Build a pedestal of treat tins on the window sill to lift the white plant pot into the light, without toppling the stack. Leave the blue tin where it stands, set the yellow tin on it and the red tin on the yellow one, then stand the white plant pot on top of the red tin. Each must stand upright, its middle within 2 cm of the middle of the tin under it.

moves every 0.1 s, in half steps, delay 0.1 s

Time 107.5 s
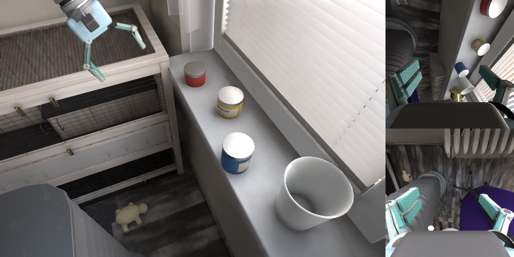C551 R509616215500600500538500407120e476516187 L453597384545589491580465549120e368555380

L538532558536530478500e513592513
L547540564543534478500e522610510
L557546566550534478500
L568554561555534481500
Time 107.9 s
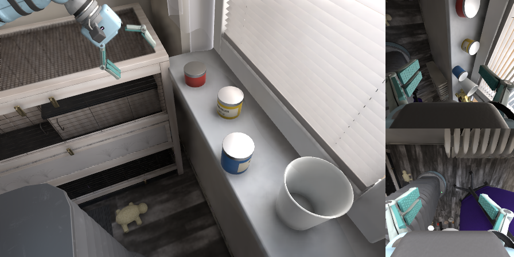C551 R509616215500600500538500407120e476516187 L461604396557582502581444518120e373577382

L576558552560534484500
L585564541564534489500
L591564526565532495500
L594560506563530503500
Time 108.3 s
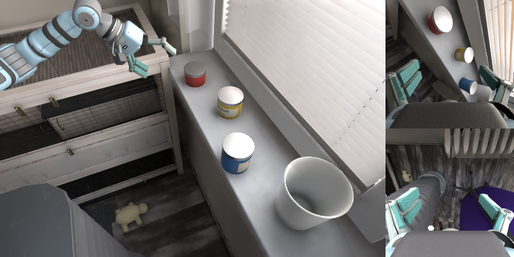C551 R509616215500600500538500407120e476516187 L477617406566573517574439472120e389602376

L594556487561528509500
L593548470558526514500
L589538455554526516500
L581526445547526519500
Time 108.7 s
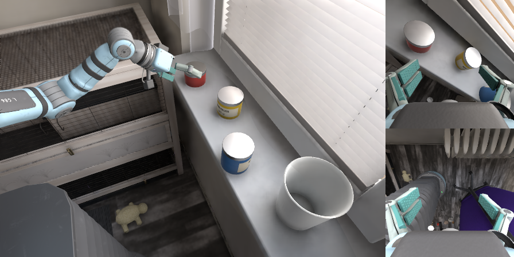C551 R509616215500600500538500407120e476516188 L496628404566568531568464436120e411618362

L574516441543526518500
L560508444534522517500
L546504451526518515500
L534500462518514509500
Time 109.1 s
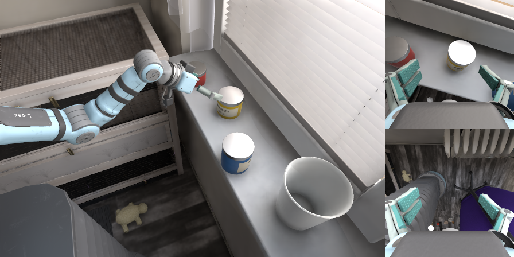C551 R510616215500600500538500407120e476516188 L509631394564567538559490420120e424621350

L519498479509508504500
hold
hold
L499500502500500500500
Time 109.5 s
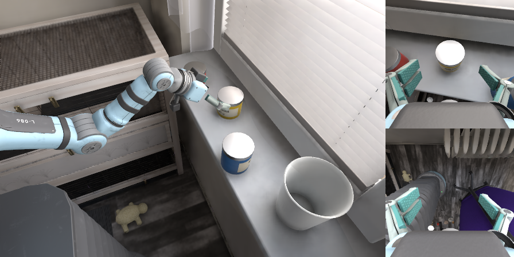C551 R509616215500600500538500407120e476516188 L514632389563567539553500415120e429622345

hold
L502500501
L508508503
L516518508
